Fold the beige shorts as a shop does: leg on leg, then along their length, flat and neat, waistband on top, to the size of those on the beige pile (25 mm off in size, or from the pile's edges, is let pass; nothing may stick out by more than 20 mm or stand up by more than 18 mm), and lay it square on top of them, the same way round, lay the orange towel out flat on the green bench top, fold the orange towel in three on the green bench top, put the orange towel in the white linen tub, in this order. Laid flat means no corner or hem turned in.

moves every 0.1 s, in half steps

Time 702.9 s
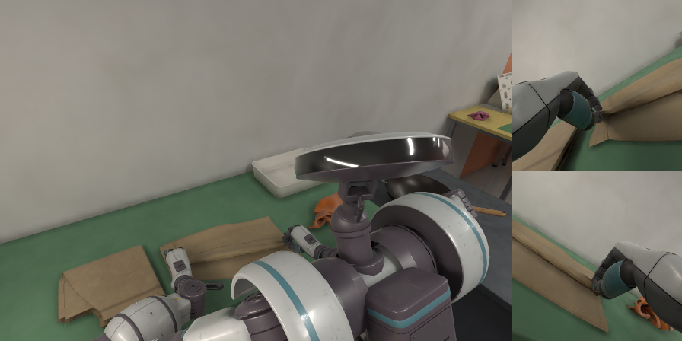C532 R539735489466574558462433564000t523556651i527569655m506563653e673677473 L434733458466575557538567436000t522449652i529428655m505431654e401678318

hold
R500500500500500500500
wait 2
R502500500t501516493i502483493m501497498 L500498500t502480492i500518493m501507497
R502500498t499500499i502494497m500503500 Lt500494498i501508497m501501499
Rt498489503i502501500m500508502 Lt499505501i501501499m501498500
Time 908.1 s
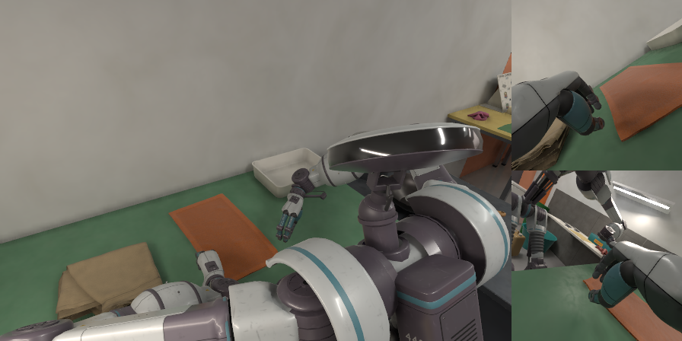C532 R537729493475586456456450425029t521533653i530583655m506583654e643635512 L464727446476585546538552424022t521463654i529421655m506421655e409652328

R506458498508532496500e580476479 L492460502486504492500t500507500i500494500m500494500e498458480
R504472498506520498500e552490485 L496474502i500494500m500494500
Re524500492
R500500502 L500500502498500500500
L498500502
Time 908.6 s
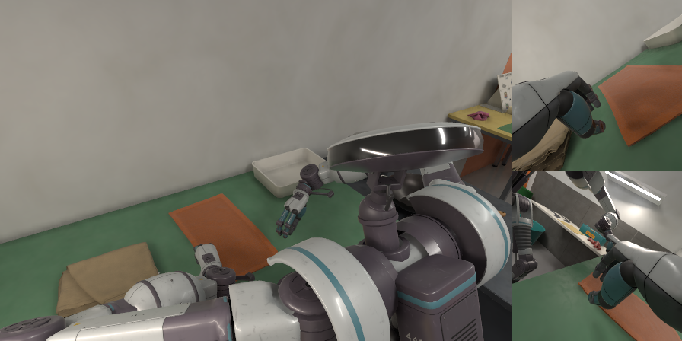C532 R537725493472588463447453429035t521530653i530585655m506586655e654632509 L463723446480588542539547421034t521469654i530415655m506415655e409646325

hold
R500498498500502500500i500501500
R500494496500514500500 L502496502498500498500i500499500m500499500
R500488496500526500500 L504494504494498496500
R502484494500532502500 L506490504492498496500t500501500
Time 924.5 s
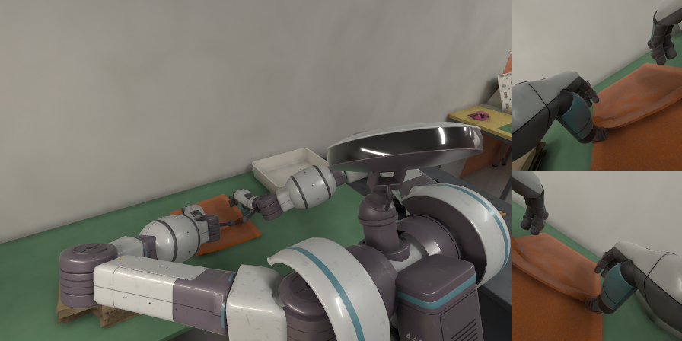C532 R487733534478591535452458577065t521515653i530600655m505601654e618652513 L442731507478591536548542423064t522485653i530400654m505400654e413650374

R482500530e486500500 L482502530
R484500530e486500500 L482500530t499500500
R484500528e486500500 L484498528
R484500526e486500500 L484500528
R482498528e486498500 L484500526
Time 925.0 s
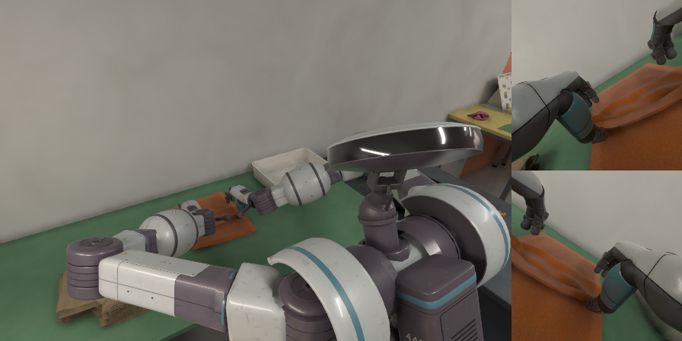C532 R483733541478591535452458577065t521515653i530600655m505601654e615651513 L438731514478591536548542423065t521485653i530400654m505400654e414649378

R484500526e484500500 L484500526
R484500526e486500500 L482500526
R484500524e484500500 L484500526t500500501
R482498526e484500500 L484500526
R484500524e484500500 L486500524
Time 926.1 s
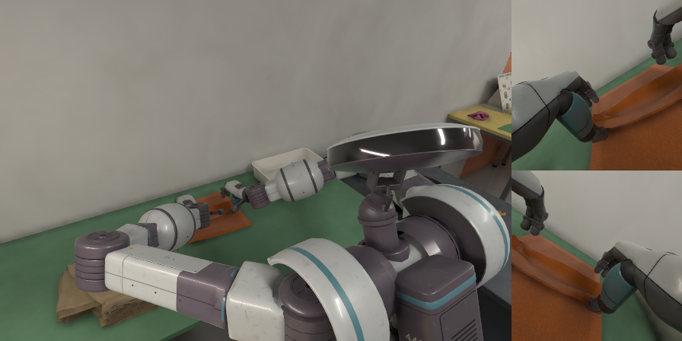C532 R477733550478591536452458577065t521515653i530600655m505601654e610651513 L432731523478591536548542423064t522484654i530400654m505400654e416649384

R498500502
R498496504 L498496504t500501499
R496490506 L496490506t500501500
R496488506 L496486508
R496488508 L496488508
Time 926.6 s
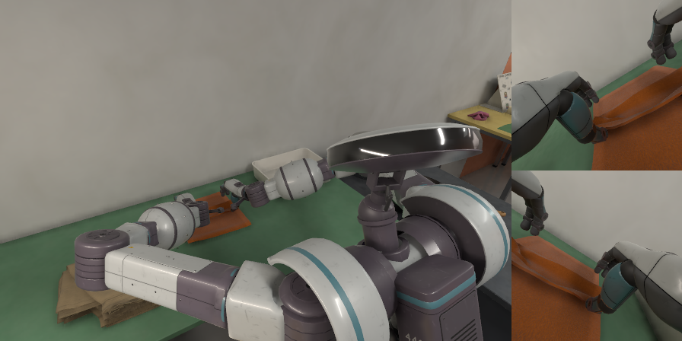C532 R477731551478591536452458577065t521515653i530600655m505601654e609650513 L432730524478591536548542423065t522485653i530400654m505400654e416649384

R496490508 L496490508
R494490510 L494490508
R494490510 L494490510
R492490512 L494490512
R492490514 L492492514e504490510
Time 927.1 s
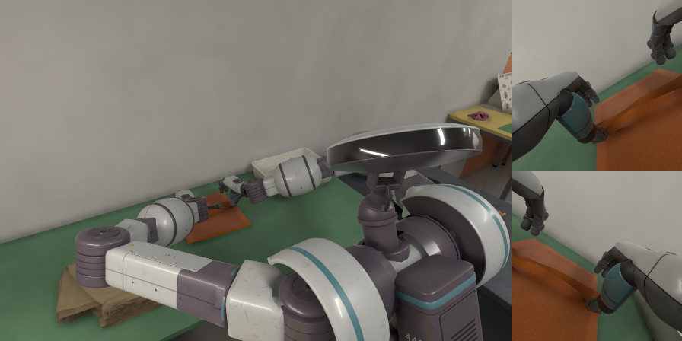C532 R475728553478591535452458577065t521515653i530600655m505601654e608649513 L430727526478591536548542423065t522485653i530400654m505400654e417648385

R490492514 L490492516
R490492518 L490492518
R490496518e488494500 L490494518
R490494520e488492500 L488494520
R488494520e486494500 L488494520
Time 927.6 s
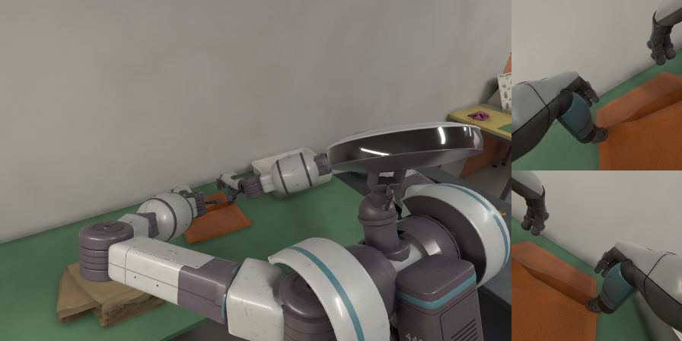C532 R472727558478591535452458577065t521515653i530600655m505601654e606648513 L427725531478591536548542423065t522485653i530400654m505400654e418646388

R488496520e486498500 L488496520
R488496520e486498500 L490496520
R488496522 L488496522
R488498520 L490498520
R494500512 L492500512
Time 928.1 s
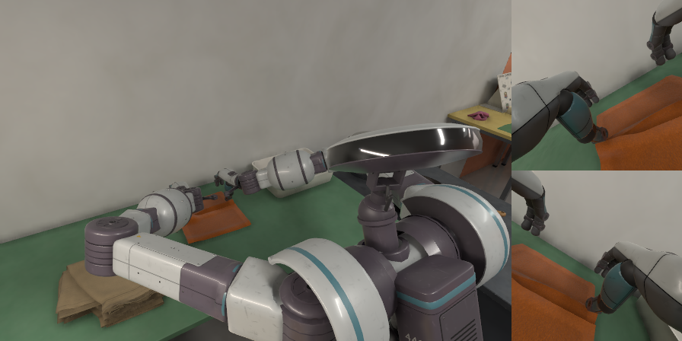C532 R469726563478591535452458577065t521515653i530600655m505601654e602647513 L424724536478591536548542423065t522485653i530400654m505400654e420646392

hold
hold
hold
hold
R502500496494502496500t500501500m501499500 L506502490492500496500t500499500e500482502
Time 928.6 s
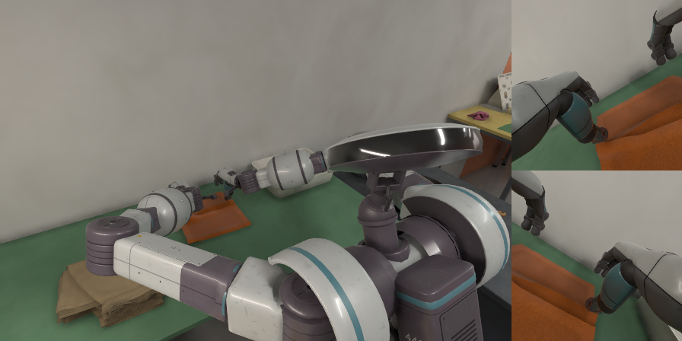C532 R469726564478591536452458577065t521515653i530600655m505601654e602647513 L424724537478591536548542423065t522485653i530400654m505400654e420646392

R506502492486502492500i500499500 L510502482486500492500e498468502
R508500490482500490500 L512500480482502490500i500501500m500501500
R510508490482500488500t500502500i500498500m500499500 L512506478482502488500t500498500
R506504492482500488500t500503500 L510504484482500488500t500496500i500502500
R504510490482500488500t500508500i500496500m500498500e486478498 L508508486482500490500t500499500m500501500
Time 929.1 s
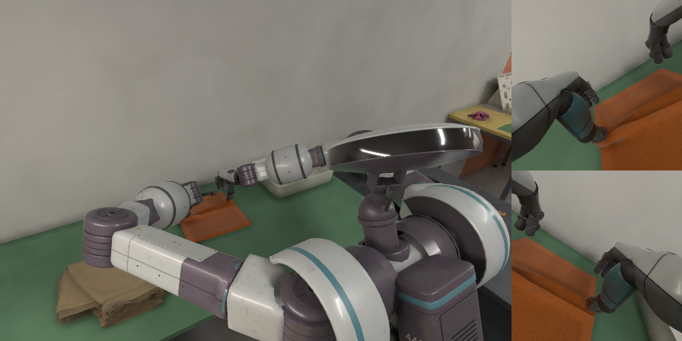C532 R471727561485596524450472582062t522517653i530599655m506600654e600643513 L427725532485596524550528418063t522484653i530400655m506400654e419639393

R504512492482502490500t500501500i500499500m499500500e484480498 L508512486480502490500t500498500i500502500m500501500
R504510496482502490500t500505500i500496500m500498500 L506512488480502490500t500494500i500504500m500503500
R506514494482500488500t500498500i500499500m500498500 L506514490482500488500t500499500i500501500m500501500
R504514496482500488500 L504514494482500490500m500501500
R502518494484500490500i500501500 L504518494484500492500
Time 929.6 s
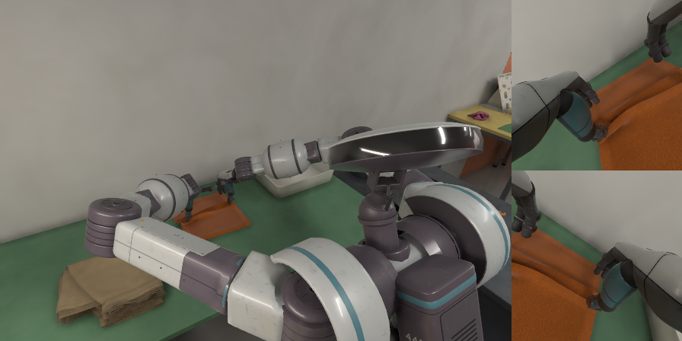C532 R473731558496600507448492585055t522521653i530596655m506597654e596639513 L429729528496600507551508415057t522480653i530403655m506402654e421635396

R502524496486502492500t500499500m500499500 L502522494486500492500e510496518
R504526496488502492500 L502526494488500492500e510500520
R502524498488500494500 L502524498488500494500
R500522498 L502522498492500496500
R500518500 L500518500
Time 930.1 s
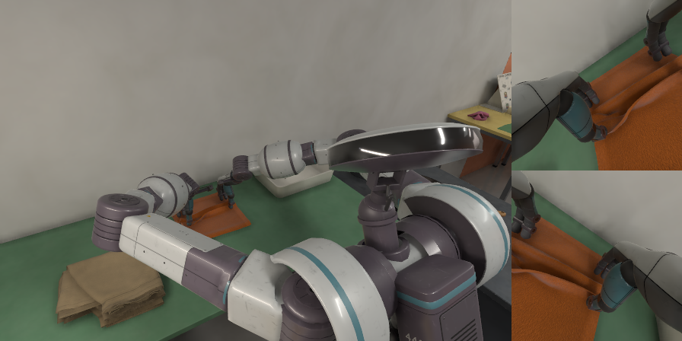C532 R474736557502600496449504586056t521520653i530596655m506596654e592642512 L430735526502600496552496414058t522481653i530403655m506402654e423636401

R500514500e492502500 L500514500
R500510500 L500512500
R500506500 L500510500
hold
R500506502i500499500
hold
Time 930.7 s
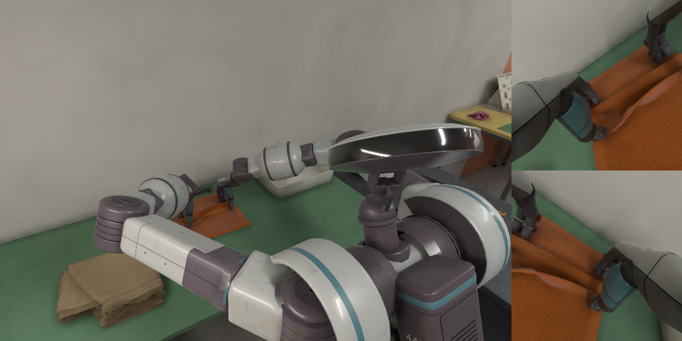C532 R473739557502600496449504586056t521520653i530596655m506596654e592643512 L430737526502600496552495414058t521481653i530403654m506403654e424637401

Rt500498500i500501500m500503500 L500508498t500502500i500498500m501498500
R502506498i500502500 L502508496t500503500i500497500m501497500
R504506494m500503501 L504508492
R506504492t500496500i500504500m500505501 L504506490t500507500i501495500m500495500
R506504492m500503501 L506506490502500500500t500505501i501497501m500497501
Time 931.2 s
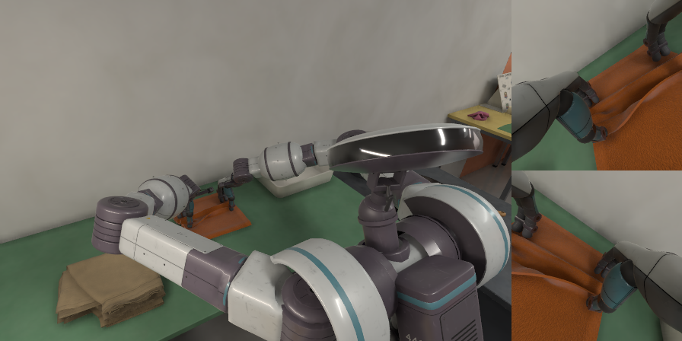C532 R474739556502600496449504586060t521518653i530599655m506599655e593642512 L430737525502600496552496414063t521483653i530399654m506399654e423637400

R506506492t500493500i500505500m500506500 L506508490t500508501i501494501m500494501
R506506492t500495500i500503500m500503500 L506508490i500497500m500497500
R506506492t500493500i500505500m500505500 L504508490t500508500i500495499m499495499
R504506492500500500500 L504508490t500507500i500496499m499496500
R504506492t500493500i500505500m500505500 L506508488t500510499i499492499m499493500
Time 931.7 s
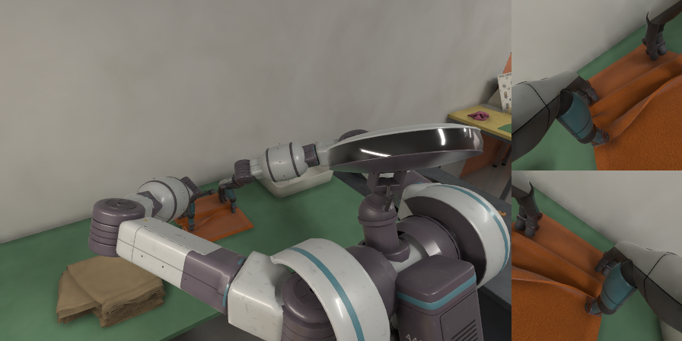C532 R475739554501600497449503586076t521510653i530606655m506607654e594642512 L432737523502600497552496414081t521492654i530391654m506391654e422637398

R506506492 L506508488i499495500e498492496
R506506492t500493500i500505500m500505500 L504508490t501510499i499493500m500493500e498494496
R506506492i500504500 L504506490500500502500i500495500
R506506492t501494500i500504500m499504500 L506508490t501508500m500494500
R506504492t501494500i500504500m500504500 L504506490500500500500i500497500m500495500
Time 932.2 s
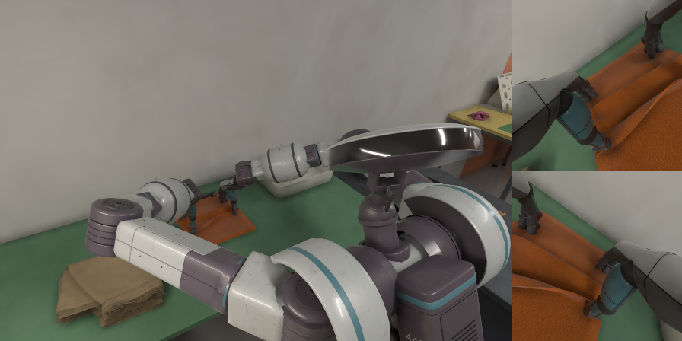C532 R477739552501600497448503586090t521503653i530613655m506613654e596642512 L433737520501600497552497414100t521503653i530383654m506383654e421636397

R506506492i500503500 L504506490t501505500m500495500
R506506492t500495500i500504500m500503501 L506506490t501504500i500497501m500495500
R504504490500500500500 L506506490t500504499m500496500
R504504490t500496500i500504500m500503501 L504506490t500504499i500497500m500496500
R506506492t500499500i500501500m500501500 L504506490i500498500m500497500
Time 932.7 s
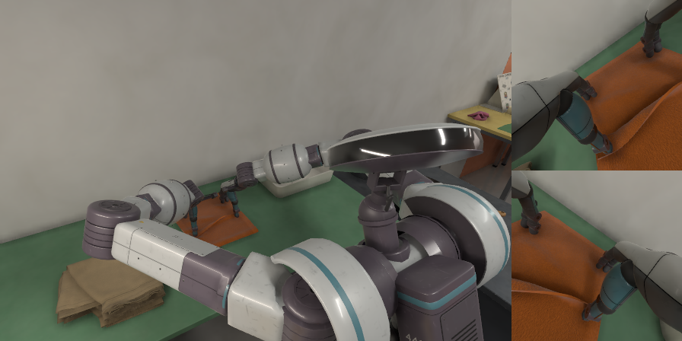C532 R478739550501600498449502586103t522496653i530619655m506620655e598642513 L435737518501600498551497414113t522510652i530378655m506374654e420636395

R506506492t500503500i500498500m500500499 L506506490t500504500i500496500m500497500
R506506492t500501500i500499500m500501500 L506506490500500500500i500496500
R506506492t500502500i500499500m500499500e502494500 L506506490
R506504492 L504506490t500504499i501496499m500497501
R506504490t500499500i500501500m500499500 L504506488
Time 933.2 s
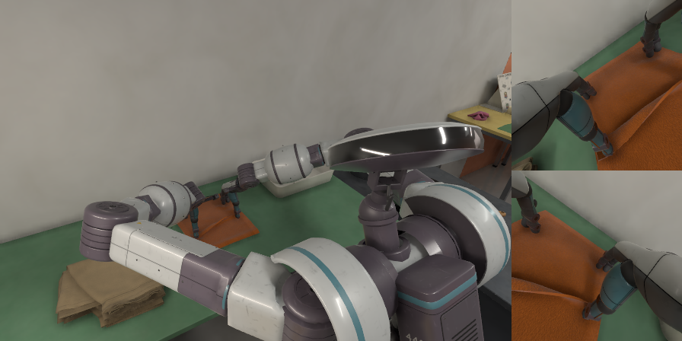C532 R479739548501600498448503586100t522499653i530618655m506621654e599641513 L436737516501600498551498414119t522513652i530372654m506371654e419635393

R506506492t500495500i500505500m500502500 L506506488t500506498i500496499m500495501
R504504492t500494500i500505500 L506506490t500505498i500499500m500497500
Rt500494500i500504500m500502501 L502506494
Ri500502500 Lt500501499m500501500
Rt500497499 Lt500499500m500502500
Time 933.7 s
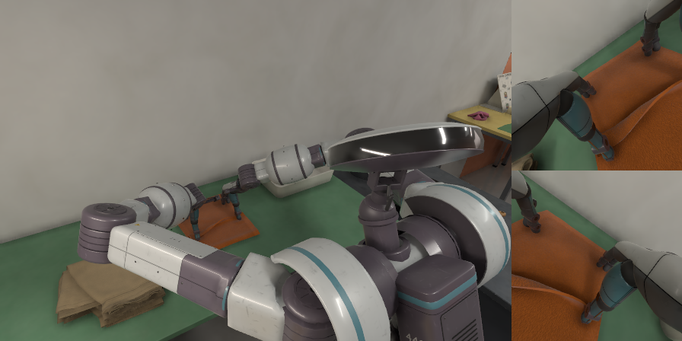C532 R480739546501600498449503586111t521492653i530624655m506623655e600641513 L437737514501600498551498414119t522518650i530370653m506366654e419636392

Ri500499500 Lt500498500m500503500
Rt500502501i500498501 Lt503498501m500504501
Rt500507502i500495501m500497500 Lt503498501m500504501
Rt500508502i500494501 Lt502498501m500504501
Rt500508502m500496500 Lt499497500m500504501
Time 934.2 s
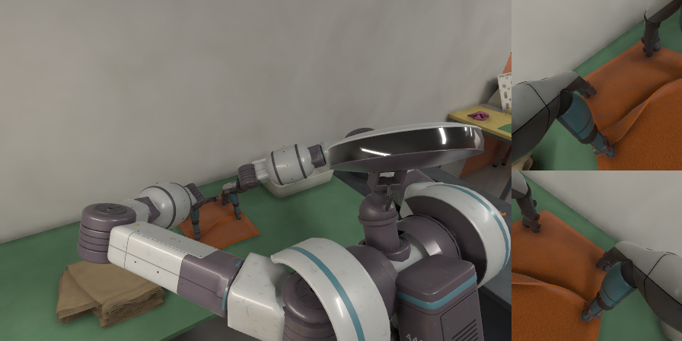C532 R480739546501600498449503586103t521497655i530619656m506622655e600641513 L437737514501600498551498414119t524515651i530370654m506368654e419636392

Rt500507501i500496500 Lm500504501
Rt500504500i500499500m500498500 Lt498497500
Rt500501500i500501500m500499500 Lt499496500m500504500
Rt500498499 Lt499495501
Lt500495501
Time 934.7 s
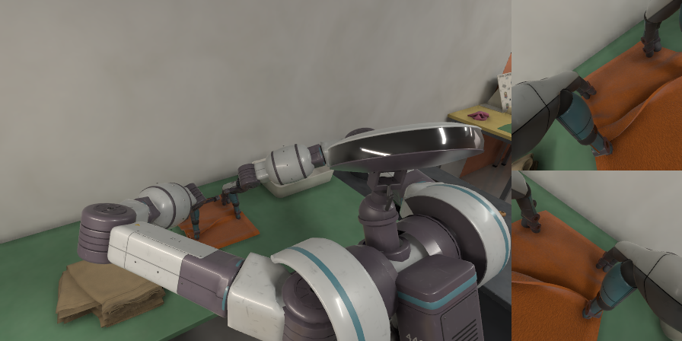C532 R480739546501600497449503586099t521499655i530618656m506620654e600641513 L437737514501600498551498414119t522510651i530370654m506371654e419636392

Rt500497499
Ri500501499 Lm499502501
hold
Rt500498499 Lm499501501
hold
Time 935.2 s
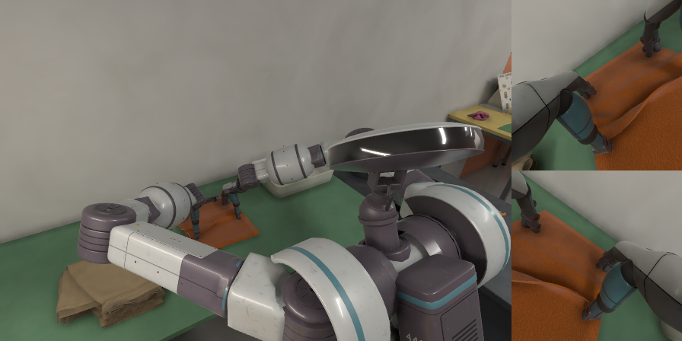C532 R480739546501600497449503586102t521497654i530619655m506620654e600641513 L437737514501600498551498414116t522508652i530370654m506371655e419636392

Rt500499500
Ri500499500m500499500
Rt500501500
Lm500501500
Lm501500500
Lt501500500m501500500
hold
hold
Lm499499500
hold
hold
hold
hold
hold
hold
Lm500499500
Lt501500500
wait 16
Lt501500500m500500501
hold
hold
hold
hold
hold
Lm501499500
hold
hold
hold
Lm500499499
hold
hold
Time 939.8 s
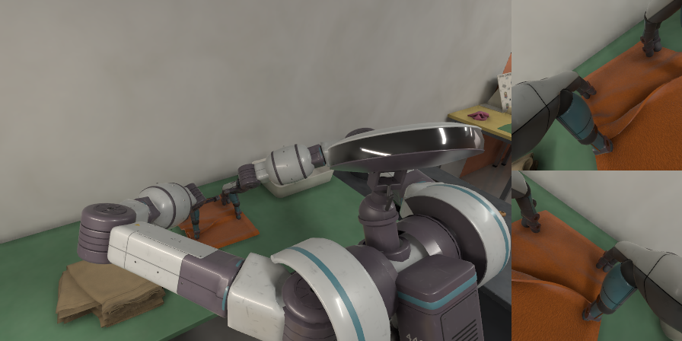C532 R480739546501600498449503586102t521497653i530618655m506620654e600641513 L437737514501600498552498414117t523508652i530370654m506370654e419636392

hold
hold
Lm499500500
Lm499500501
hold
Lm500501501
hold
hold
hold
Rm500499500
Lt500499500
hold
hold
hold
hold
hold
hold
Lm500501500
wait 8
Lt499500500
hold
hold
Lt500499501
hold
hold
hold
hold
Lm500502501
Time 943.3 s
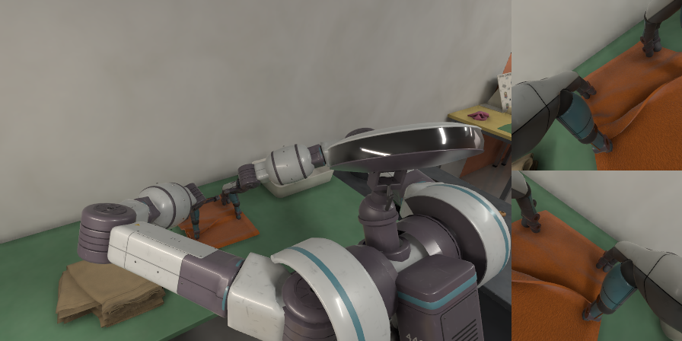C532 R480739546501600498449503586102t521497653i530618655m506620654e600641513 L437737514501600498551498414117t523507652i530370654m506370654e419636392

R502498500502500500500 L500500498506500502500t499498500i500502501m500505501
R502486498t500499500i500501500m500501500 L502492494516500508500
R502474496502500502500t500498500i500503500m500502500 L502488494520500510500i500503501m500506500e488506476
R500468496504500502500 L502486498516500508500m500501499e492502484
R502474498504500502500 L500488504510500506500t499497501i500502500m500501499
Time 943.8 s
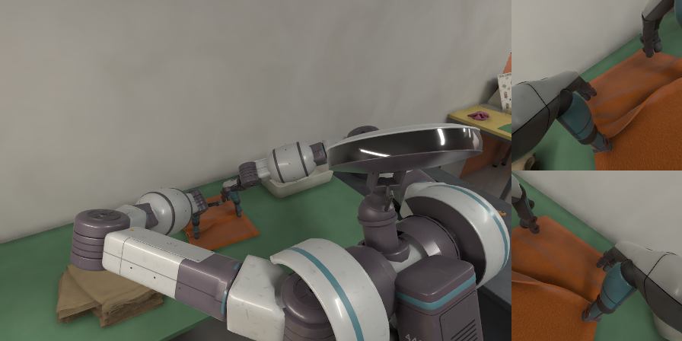C532 R480734546500600500448500586106t521495653i530621655m506621654e602639514 L437734514494599510551511415110t522506652i530375655m506376655e417637387

R500480502 L496490510508500506500
R500486502502500502500t500502500i500499500m500499500 L494494510508500504500t499499502i500498499m500502500
R498488502t500507501i500496501m500497501e500488500 L494494508508500504500t500501501
R496488506t500503500i500497500 L494490508506500504500t501500500i500495498m500504500
R494488510t500505501i500496501 L496488510506500504500t500499499i500497498
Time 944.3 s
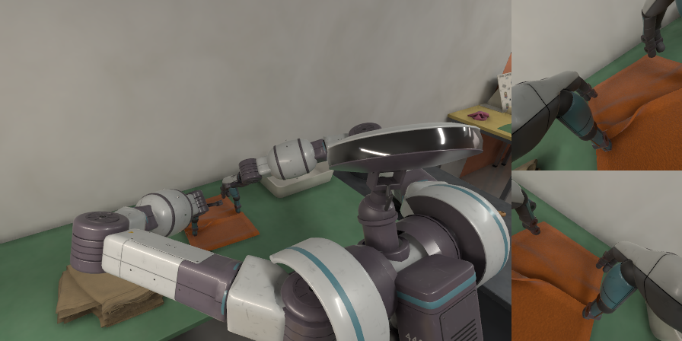C532 R479730547499600502449498586099t521499654i530618655m506619655e603636514 L435732517490598516551519416105t522504654i530380656m506378654e416638386

R494496512t500512501i500492501m500495500 L496492510506500504500t500498499i500501498m500504500
R492496516t500501500i500499500m500498500 L494492510t500499500i500497499m500501500
R490498516t500500499i500499499m500496499 L492490510t500490501i500501500m500505500
R490498514i500501499 L492490512502500500500t500498500i500496499m500503500
R492502512t500501499i500498499m500496499 L494492512t500497499i500501499m500505500
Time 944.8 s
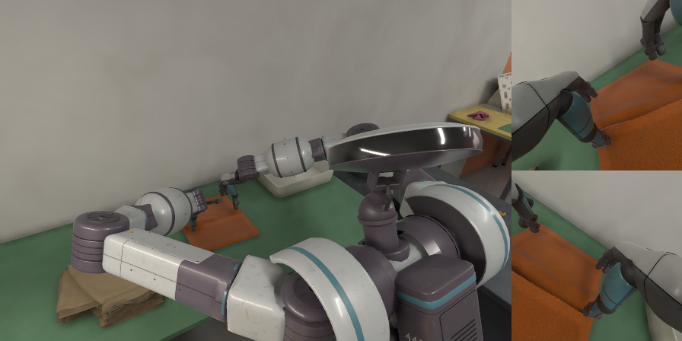C532 R477729550499600501448498586091t521502653i530614655m506614654e601636513 L434729520489598519550522416097t522499654i530379656m506384654e417638387

R492500516500498500500t500503500i500499500m500498500 L492492514502500502500t500500499i500504499
R490500516t500512500i500493500m500495500 L490492518t500497499i500508499m500505500
R490500516t500502500i500498500m500498501 L490494518t500497500i500503500m500501500
R490502518t500502500i500495500m500496501e484498498 L490496518498500498500t500487501i500504501m500505500
R490500518500500500500t500503500i500497500m500497500 L488496518t500498500i500501500m500501500
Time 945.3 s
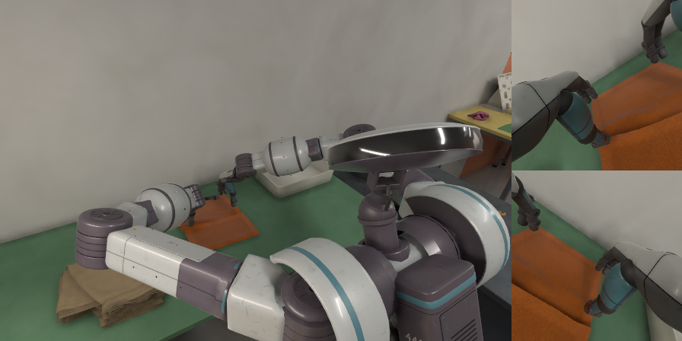C532 R475729554499600501448499585081t521508653i530610655m506610655e598637513 L431728524489598519550522416088t522495653i530384655m506388654e418638389

R488498520t500501500i500499500m500499500 L488496520496500498500t500496500i500506500m500505500e510486522
R488502518500498498500i500499500m500499500 L488500518494500496500i500507499m500504500
R488502520t500508500i500493500m500496500 L488498522494500496500t500496500i500509500m500505500
R488502522t500501500i500499500m500499500 L484500520494500498500t500497500i500504500m500504500
R486502520t500503500i500497500m500496500 L484498524494500498500t500496500i500504500m500505500
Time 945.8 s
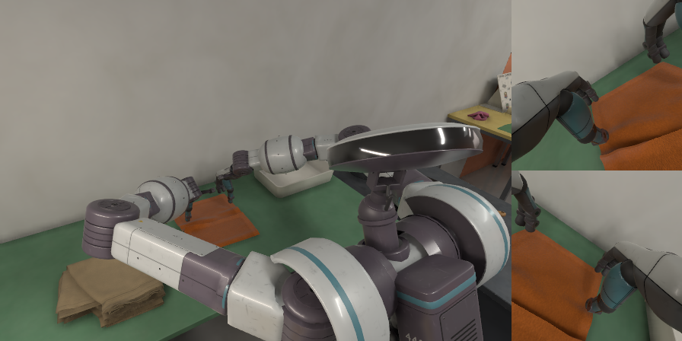C532 R472729560500600501447499585071t521514653i530604655m506606655e593638512 L427728529491599513551516415074t522489653i530395655m506395654e420635395

R486500522t500502500i500498500m500498500 L484498526494498496500t500494500i500504500m500502500
R486500522498498500500t501511499i500491499m500495499 L482500530492498494500t500486499i500510499m500504499e518492530
R486502524t500501500i500498500m500498500 L479502532492498494500t500499500i500501500m500502500e521492538
R486502524t500501500i500497500m500495500 L477502534492498494500t500499500i500502500m500505500
R486504524t500503500i500496500m500498500 L475504536490498496500t500498500i500503500m500501500
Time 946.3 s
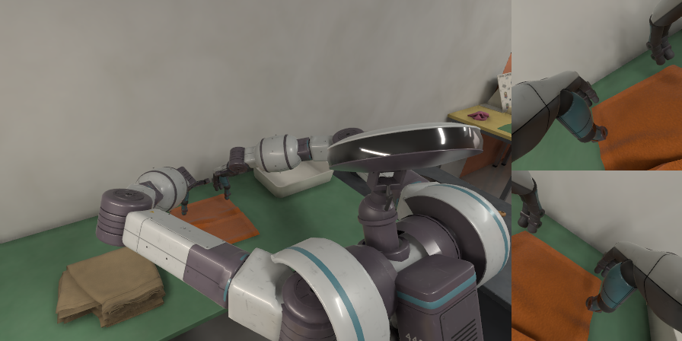C532 R468729566500600500446500584062t521517653i530600655m506600654e588640511 L422728537497600506553507415062t522483653i530400655m506400654e425634403

R484502526t501513498i500490499m500496499e478504492 L473504538490498496500t500488499i500510499m500503500
R482504526t500501500i500498500m500498500e472504492 L473504540492498496500t500499500i500502500
R486502522500498500500t500501500i500499500 L477504532494498496500t500497500i500502500m500502500
Rt499494501i500503501m500498501 Lt500505501i500497501m500502501
Ri500502500 L498498504
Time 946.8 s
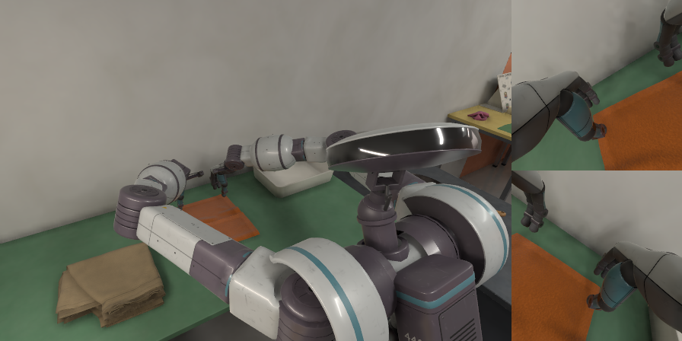C532 R465731571501600499445501584053t522522653i530595654m506598654e582642509 L417729544500600500554499416053t521477653i530405654m506402654e431637413

hold
hold
hold
hold
R500502504
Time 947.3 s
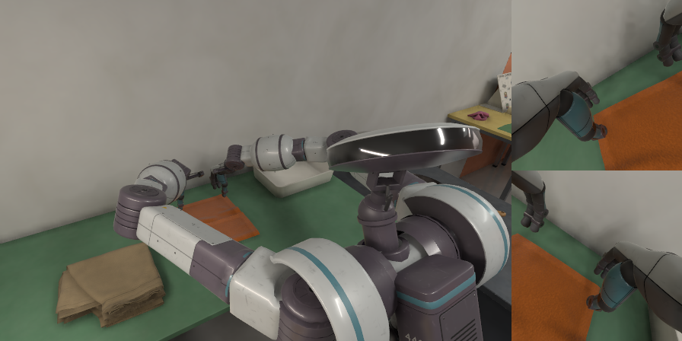C532 R465730571500600499445501584056t521520653i530596654m506596655e583642509 L418729544500600500554500416056t521480654i530404655m506403655e431637412

hold
hold
hold
R498516502500502500500 L496516502
R498532506498504500500 L492532504498502498500
R498538506498506498500 L492538506496504498500e514520514
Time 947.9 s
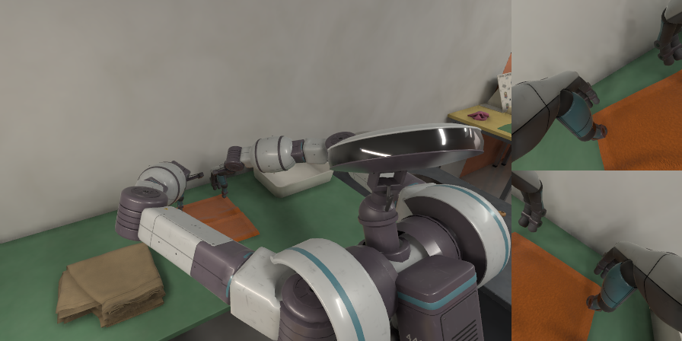C532 R465733571500600499447501585056t521520653i530596654m506596655e581644509 L417732544500600499554499416056t521480654i530404655m506403655e432639413

R500532508 L494528506498506498500
R500522504500502500500 L500522502
R502520500498502500500 L500522498
R500514498 L502514500
R500512500 L500512500
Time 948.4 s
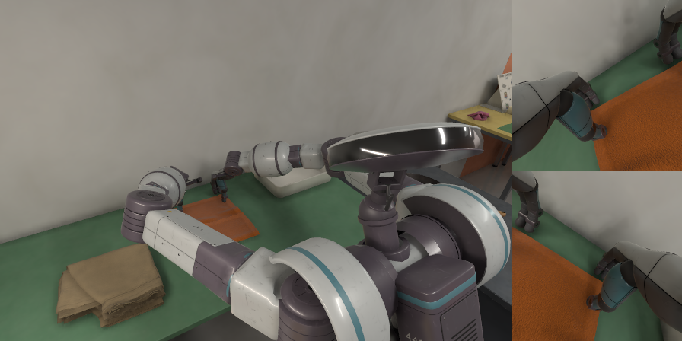C532 R465739572501600497449503586056t521520653i530596654m506596655e579648507 L416738545501600498551498414056t522480654i530404655m506403655e434643415

R500508500
Lt500501500
Lm499500499
Li500500499
Rt500501500i500499500m500498500 L498508500498500500500t500499500i500502500m500502500
Rt500502500m500499500 L500508500496500498500t500496499i500503499m500502500
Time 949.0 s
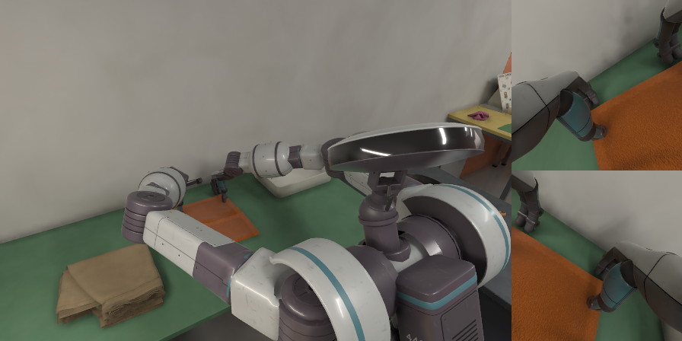C532 R465740572501600498449503586056t521520653i530596654m506596655e578648507 L416738545501600499551498414055t522480653i530404654m505404654e434643415

R502508498t501508499i500496500m500497499 L500508498496500498500t500490499i500507500m500503500
R502508496t502518498i500489499m500494499 L502508496t501481497i500513498m500506499
R504508496t502521496i500487498m500493498 L502508496t501480496i500514498m500507498
Rt502527494i500482497m500490498 L502508496t502473493i500520496m500511498
R502506498t502524493i500483496m500489498 Lm500510498
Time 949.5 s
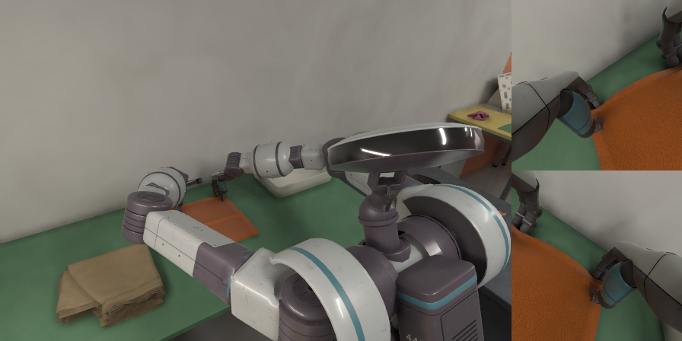C532 R465740571501600497449503586030t522537651i530585653m506589653e579648507 L417738544502600497551497414026t522461650i530417653m506411653e434644415

R502504498t501515496i500489498 L502504498498500500500t501490498i500509499
R502502496t500504500m500494500 L502502496t500501501i500503500m500504500
R502500496t499497502i500499501m500498501 Lt499505503i500501501m500501501
R502502496t499495503i500500501 L502504496t499506503i500500501m500500502
R502502496t499493503i500500501m500499501 L502504496t499507503i500498501
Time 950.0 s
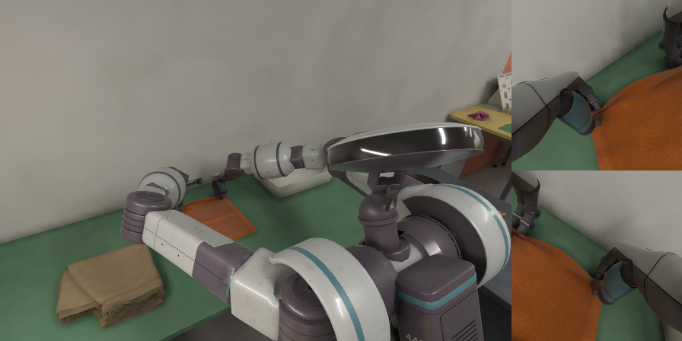C532 R466740570501600498449502586008t523549649i530576653m506579653e580648508 L417738543502600497551496414011t522453650i530424653m506419653e434643415

R504504496t499493503i500501501 L502504496t499512504i500495502m500498502
R504504496t499494502m500499501 L502504496t499511503m500500501
Rt499496502 L502506496t499506502
R502506498t500501500i500497499m500498500 L502506496t500500501i500498500
R502506498t500504499i500495499m500497499e500492502 L502508496t501492498i500503499m500502499
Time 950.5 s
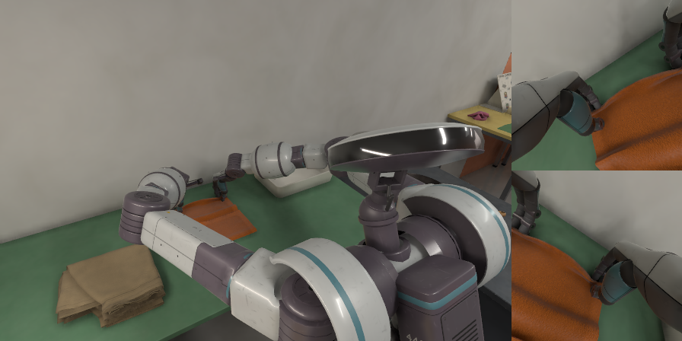C532 R467740569501600498449502586012t522545651i530577653m506578654e582648508 L418738542502600497551496414023t521463653i530420654m506419654e433643414

R502506496t501512496i500490497m500494498e502492502 Lt502483495i500510497m500505498
R502506496t502517494i500487496m500493498 L502506496t503474491i500516495m500508497
R502504498t502520492i500486495m500492497 Lt503474490i500517494m501508497
R502504498t502520492i499486495 L502504498m501507498
R502504496t502520492i499485495m500493498 L502504498t503481492i499516495
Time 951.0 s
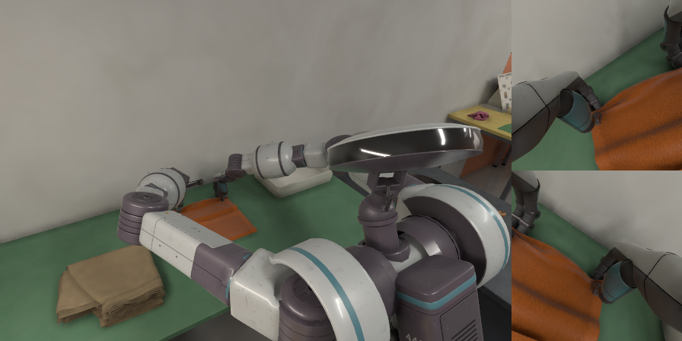C532 R467740568501600498449502586002t523551650i530573653m506574653e582646509 L418738541502600496551496414003t522449649i530426653m506424652e432642413

R502504496t502520492 L502504498t503481492m500506498
Rt503521491i500483494m501492497 Lt503480492i499517494m500507498
Rm501491497 Lt503479492i500518494
R500506500 Lt503479491m500507497
Rt502522491i499483494 Lt503478491i500519493m500508497
R500506498 L502506498
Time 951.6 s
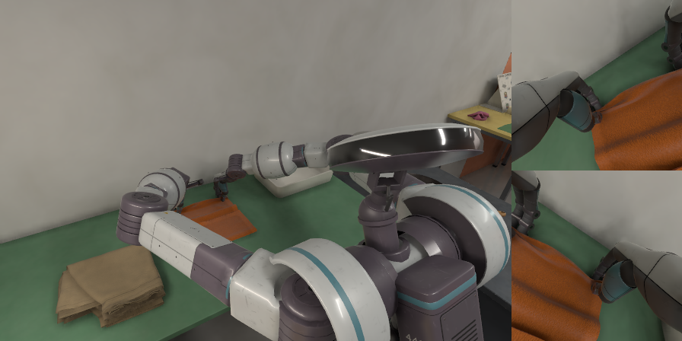C532 R468740568501600498449502586002t523550650i530572653m506573653e583646509 L418738541502600497551496414002t522448650i530426654m506426653e432642413

Rt502523490i499482493m500491496 Lt503477490
Li499520493m500508497
Rt503524490
hold
Lt503476490m501508497
Ri500481493m501490496
Li499520492m501508497
Lt503475489m500509496
R500498500 L500500500e500494500
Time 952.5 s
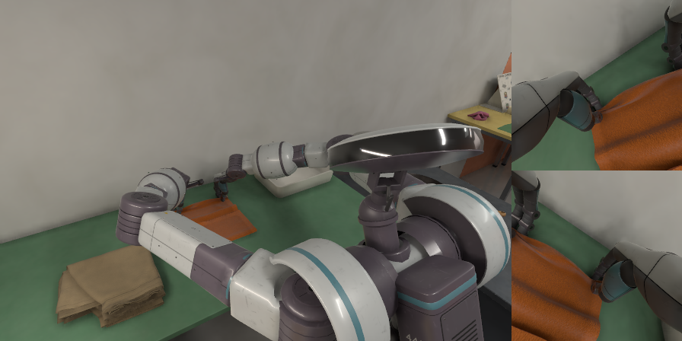C532 R468740568501600498449502586001t523550651i530572654m506572654e583646509 L419738541502600497551496414001t523449651i531426654m506427653e432642412

R502490498t502525489 L502490498i498521492e498486498
R502480494i499481492 L504480496e494482492
R504472492 L504472492e490480488
R506468490m500490496 L506468488e488478484
R508466488 L506464486e488474484
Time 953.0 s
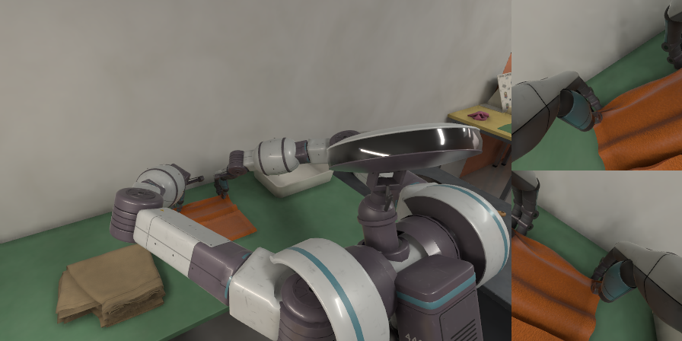C532 R469735566501600498449502586001t523550651i530572654m506572654e586642510 L419733539502600496551496414001t522449651i530427655m505427653e430638410

R508464484 L508464486t503474489e488470482
R510464482 L510466482500500500500
R514466480500500498500 L512464478
R514462480 L512460478i499522491m501509496
R514462474 L516462476500500500500
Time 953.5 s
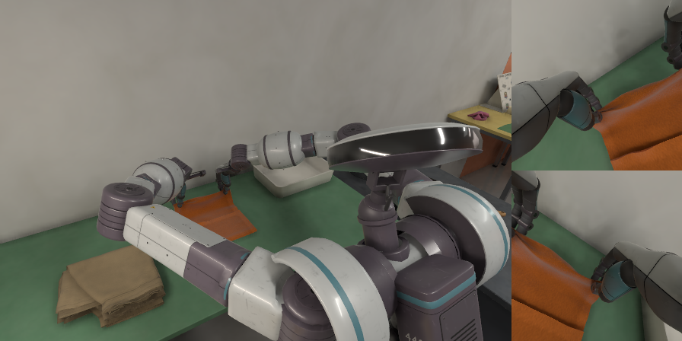C532 R472724561501600498449502586001t523550651i530572654m506572654e592636512 L423722534501600497552497414001t522448651i530426655m505427653e426630404

R518464472500500500500e526472506 L516462472
R518464470e530468504 L519464468500500500500
R520464470 L519462466
R521466466 L521468464500500500500
R523470462500498500500 L521470462e485474466
